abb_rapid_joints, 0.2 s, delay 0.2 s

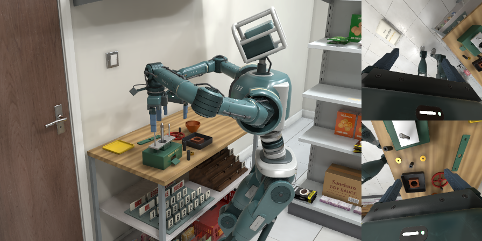R joints 99 62 -102 108 -87 85 -21, 436 -291 200, 0 0 -100, 92 -40 0, 109. L joints 122 50 -104 101 112 -97 50, 442 237 354, 0 0 -100, 0 -100 0, 110. Torso joints 414. Base. Camera 184 1636 904, 11 -93 -35, -99 -11 0
T_ROB_R: MoveAbsJ [99.4,61.7,-101.8,108.0,-86.8,85.1,-20.7], vmax, fine, tool0;
T_ROB_R: g_MoveTo 109.1;
T_ROB_L: MoveAbsJ [121.6,49.6,-103.5,100.5,111.8,-97.1,49.8], vmax, fine, tool0;
T_ROB_L: g_MoveTo 110.0;
Set_torso [413.7];
Set_base [0.0,0.0,0.0];

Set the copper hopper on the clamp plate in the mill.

T_ROB_R: MoveAbsJ [95.4,77.2,-103.5,106.8,-91.1,81.8,-36.9], vmax, fine, tool0;
T_ROB_L: MoveAbsJ [121.6,49.5,-103.5,100.4,111.8,-97.2,49.8], vmax, fine, tool0;
Set_base [0.1,0.2,0.0];
